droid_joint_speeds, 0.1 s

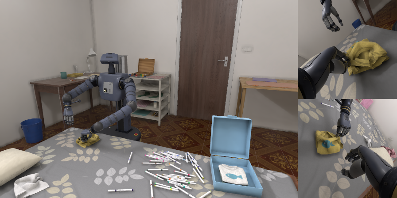R joints 52 37 -57 104 62 -67 1, 530 -80 147, 1 -1 -100, 58 81 0, 34, tips 15 22 124, 21 71 125, 4 71 125, -13 72 122, -27 74 109. L joints 62 38 -82 65 131 -56 -88, 569 137 55, 0 -28 -96, -2 96 -28, 0, tips 19 -51 120, 22 -60 127, 4 -44 119, -12 -48 122, -28 -50 110. Torso joints 373. Base. Camera 1508 1233 791, -84 -46 -28, -48 88 0

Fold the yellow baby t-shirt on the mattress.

[0.00, 0.00, 0.00, 0.00, 0.00, 0.00, 0.00, 0.64, 0.000, 0.000, 0.000, 0.000, 0.000, 0.000, 0.000, 0.000, 0.000, 0.000, 0.000, 0.000, 0.000, 0.000, 0.000, -0.13, 0.00, 0.19, -0.20, 0.20, -0.19, -0.28, 1.00, 0.000, 0.000, 0.000, 0.000, 0.000, 0.000, 0.000, 0.000, 0.000, 0.000, 0.000, 0.000, 0.000, 0.000, 0.000, 0.000, 0.000, 0.000, 0.00]
